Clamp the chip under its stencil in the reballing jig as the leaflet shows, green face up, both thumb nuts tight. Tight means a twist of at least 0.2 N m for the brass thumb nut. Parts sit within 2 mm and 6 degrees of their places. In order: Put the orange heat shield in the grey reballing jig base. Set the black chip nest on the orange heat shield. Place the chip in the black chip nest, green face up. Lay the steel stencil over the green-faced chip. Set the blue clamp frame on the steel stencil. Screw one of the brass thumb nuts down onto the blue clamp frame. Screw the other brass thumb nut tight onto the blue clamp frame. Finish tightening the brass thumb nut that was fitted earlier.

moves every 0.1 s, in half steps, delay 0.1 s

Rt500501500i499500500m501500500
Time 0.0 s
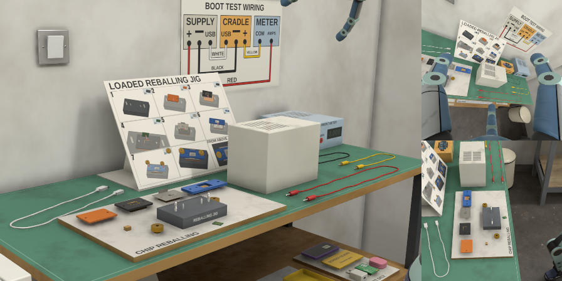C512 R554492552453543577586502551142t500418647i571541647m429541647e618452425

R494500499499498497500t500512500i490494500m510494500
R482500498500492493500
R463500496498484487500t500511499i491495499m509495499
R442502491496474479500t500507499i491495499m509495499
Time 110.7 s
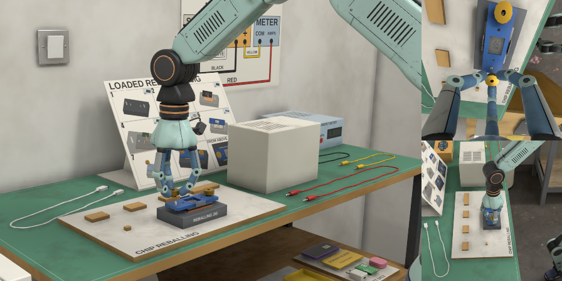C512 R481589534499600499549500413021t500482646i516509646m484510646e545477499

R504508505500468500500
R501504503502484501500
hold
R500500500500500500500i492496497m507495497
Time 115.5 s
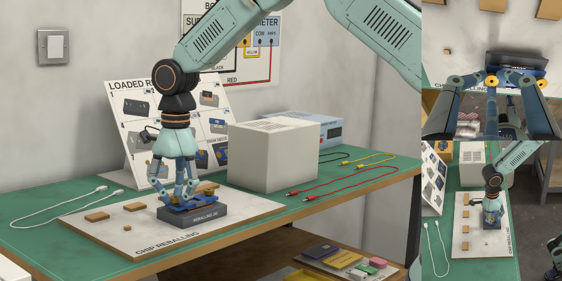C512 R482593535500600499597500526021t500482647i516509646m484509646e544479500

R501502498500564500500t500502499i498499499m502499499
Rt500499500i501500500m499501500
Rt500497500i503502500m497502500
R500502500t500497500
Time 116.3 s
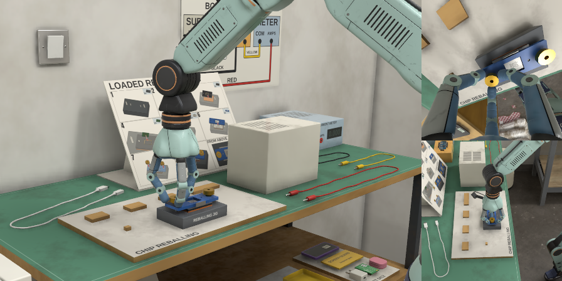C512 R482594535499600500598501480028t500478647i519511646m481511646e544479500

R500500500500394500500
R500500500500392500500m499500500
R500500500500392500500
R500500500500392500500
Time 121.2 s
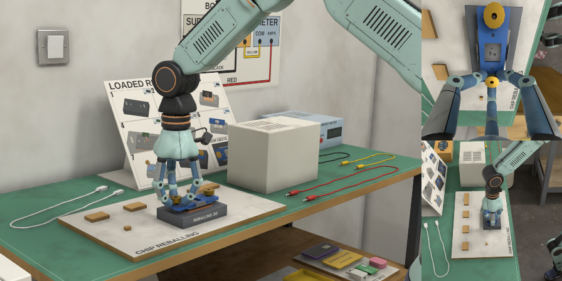C512 R482594535500600500518500402021t500482647i516509647m483510646e543480500

R500500500500610500500
R498500499500610500500
R498500499500608500500
R500500500500610500500
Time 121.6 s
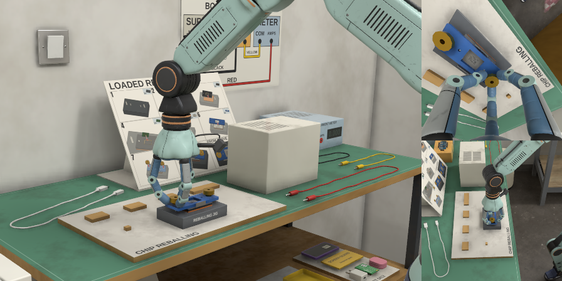C512 R482594535499600500440499420021t500482647i516509647m484509646e544480500

R500500500500610500500
R500500500500610500500
R500500500500608500500
R500500500500610500500
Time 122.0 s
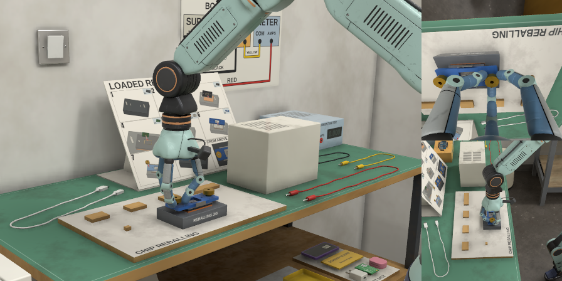C512 R482594535499600500401499490021t500482647i516509647m484509646e544479500

R500500500500608500500
R500500500500610500500
R500500500500608500500
R500500500500608500500
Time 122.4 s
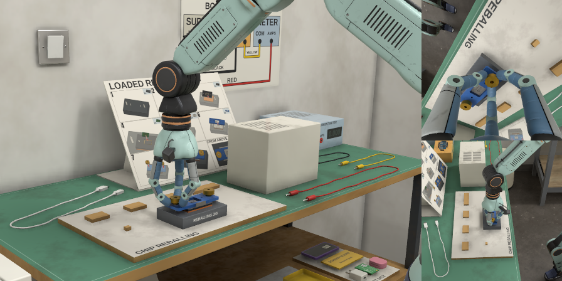C512 R482594535500600500425500566021t500482647i516509647m484510646e544479500

R500500500500610500500
R499500502500610500500
R499500502500610500500
R502500501500608500500
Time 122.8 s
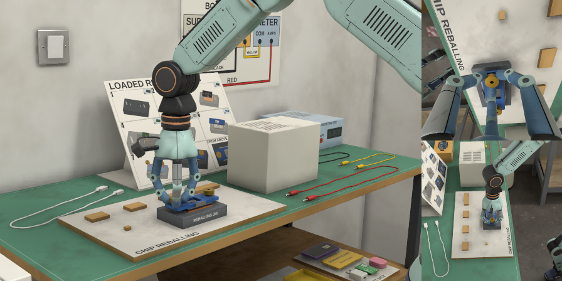C512 R482594535500600500498500600021t500482647i516508647m483510646e543480500

R502500501500608500500
R500500500500608500500t500507497i490497496m508494496
R500500500501608498500
R502500501501610498500
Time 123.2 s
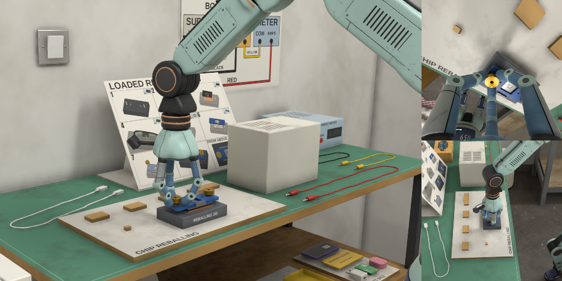C512 R482594535499600500571501571021t500482647i516508647m483509646e544480500

R500500500500610500500
R500500500500610500500
R501500498500602500500t500505498i493498497m506496497
R501500498500562500500t500502499i498499499m502499499
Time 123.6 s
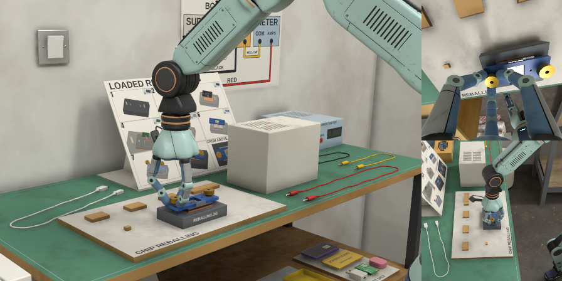C512 R482594535500600500600500496021t500482647i516508647m483509646e543480500

R500500500500524500500t500499500i501500500m499501500
Rt500497500i502502500m497501500
Rt500496500i503502500m496502500
Rm497501500
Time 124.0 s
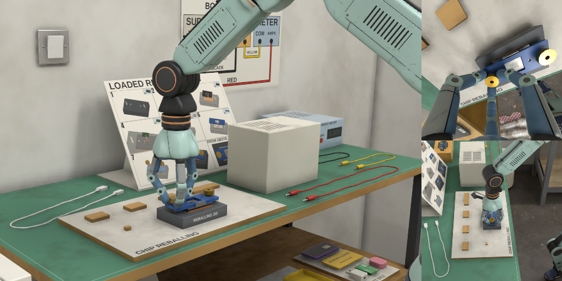C512 R482594535499600500597500477025t500480647i518509647m481510647e544480500

R500502500m499500500
Rt500498500
R500500500500492500500
R500500500500454500500i501501500
R500500500500414500500
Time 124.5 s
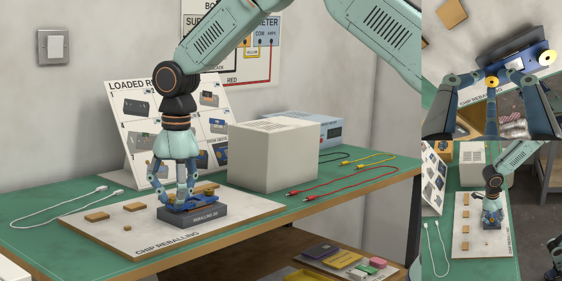C512 R482594535499600500598500480030t500477647i519510647m480511647e544480500

R500500500500396500500
R500500500500392500500t500501500
R500500500500390500500
R500500500500392500500m500501500
